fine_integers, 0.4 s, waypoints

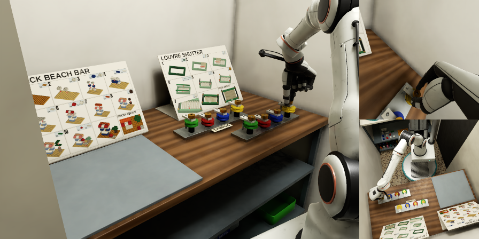R 631 -452 916, 1 -1 -100, 36 -93 2, 12, tips 23 42 178, 22 88 179, 9 63 98, -14 60 88, -31 57 80. Base. Camera -155 471 1330, 81 -41 -41, -45 -89 -1
63128,-45240,91604,30720,5797,81,1208,2265,4204,17757,2242,8798,17884,943,6287,9830,-1382,5962,8802,-3079,5739,7969,0,0,0

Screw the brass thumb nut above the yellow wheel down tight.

63142,-45232,91599,30729,5788,79,930,442,4571,17757,3886,8561,17876,939,6278,9831,-1387,5961,8776,-3024,5742,7937,-9,-14,0
